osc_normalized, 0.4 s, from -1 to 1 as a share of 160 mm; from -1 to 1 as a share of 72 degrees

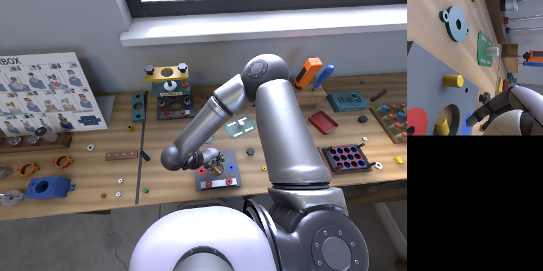R 272 -70 44, -40 -40 -83, 71 -70 0, 9, tips 13 24 105, 13 54 106, 5 37 63, -8 34 55. Base. Head -6 63. Camera 114 -7 615, 45 -5 -89, -10 -99 0

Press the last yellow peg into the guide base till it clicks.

[-0.006, -0.008, -0.178, 0.000, 0.001, 0.016, 0.79, 0.000, 0.000, 0.000, 0.000, 0.000, 0.000, 0.000, 0.000, 0.000, 0.000, 0.000, 0.000, 0.000, 0.000, 0.000, 0.000, 0.000]
